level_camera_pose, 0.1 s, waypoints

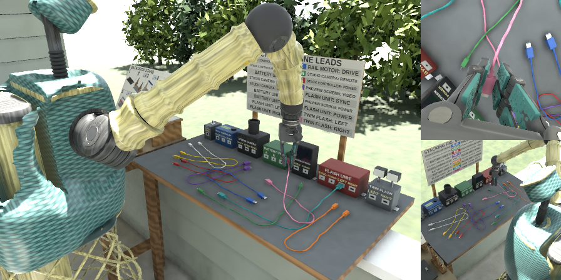R 294 589 1204, 0 100 0, -100 0 9, 17. Base. Camera 739, -1 38 92, 100 2 0
R573647551500600500400500509017 B500500500

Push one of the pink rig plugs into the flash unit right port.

R598652536500600499412500548000
